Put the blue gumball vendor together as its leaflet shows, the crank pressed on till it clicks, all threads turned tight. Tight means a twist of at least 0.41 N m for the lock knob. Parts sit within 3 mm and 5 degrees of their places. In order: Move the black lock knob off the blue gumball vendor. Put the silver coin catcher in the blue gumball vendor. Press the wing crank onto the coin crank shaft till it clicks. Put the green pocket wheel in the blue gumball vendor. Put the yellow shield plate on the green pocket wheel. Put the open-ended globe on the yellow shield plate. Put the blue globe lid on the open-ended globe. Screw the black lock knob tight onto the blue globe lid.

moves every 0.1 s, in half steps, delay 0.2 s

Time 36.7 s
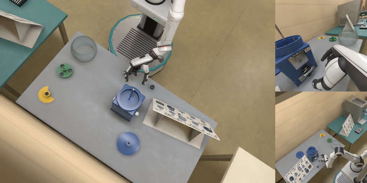C572 R541857380497571430400500504059t521511676i521621678m509562606r486557594l470556585e575714449

R447506549497468500500
R447510555500468500500
R446512562500468500500
R451514566499470499500
R455518567499472499500
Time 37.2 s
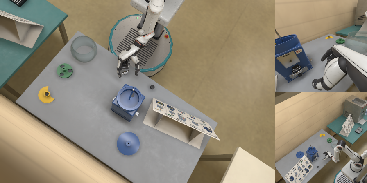C572 R529859393518571432404500474059t521511676i521621678m509562606r486557594l470556585e549714453

R459522569497474500500
R463520567497478500500
R473516557499482499500
R484510537500488500500
R492504517500494500500
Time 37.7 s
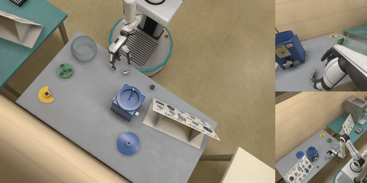C572 R520864409532570437411500454059t521511676i521621678m509562606r486557594l470556585e520720464

R497500503
hold
hold
hold
hold
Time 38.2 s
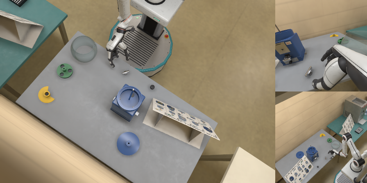C572 R519865413535570438413500450059t521511676i521621678m509562606r486557594l470556585e517721467

R500500500
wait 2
R504500498500502500500t500501500i500499500
R521504481500508500500t500506500i500494500
R539510462500512500500
R546516455501512501500t500505500i500495500
R539520457501510501500t500505500i500495500
R528522465499508501500i500495500
